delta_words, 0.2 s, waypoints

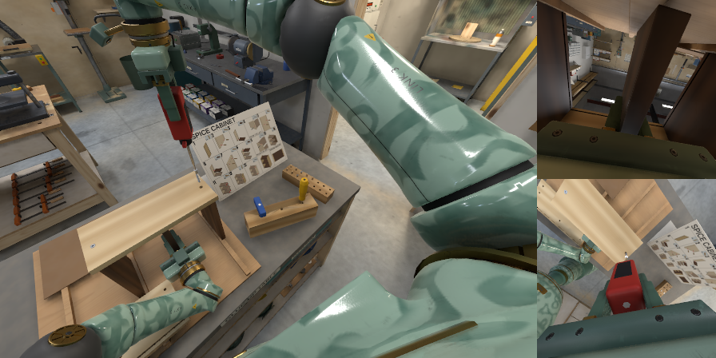R -199 206 417, 1 100 1, -19 0 98, 42. L -303 569 319, -66 -13 74, -75 0 -67, 16. Base. Head -30 45. Camera 1554, 0 71 71, 100 0 0

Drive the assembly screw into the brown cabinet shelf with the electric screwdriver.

R away 2 close 40 L right 1 down 1 tipaway 0 close 15 B500500500 E501500
